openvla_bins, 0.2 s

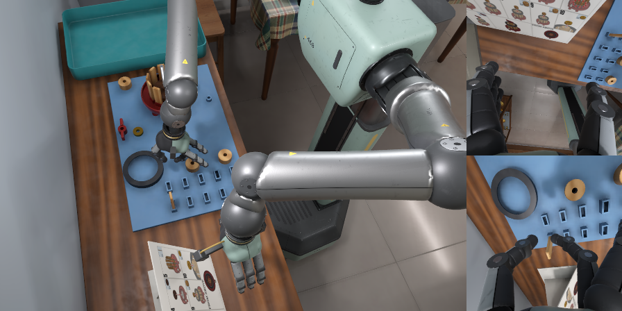R -187 9 1146, -19 49 85, 98 3 20, 19, tips 0 -19 145, 23 102 130, 0 18 147, -23 102 129. L 8 212 843, -4 49 87, -40 -80 44, 126, tips 0 76 145, 23 -74 147, 0 -74 147, -23 -74 147. Base. Camera 1183, 4 -49 -87

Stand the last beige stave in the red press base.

129 160 112 128 117 110 41 128 127 128 128 128 128 128 128 128 128 128 128 128 128 128 128 128 128 255 128 128 128 128 128 128 128 128 128 128 128 128 128 128 128
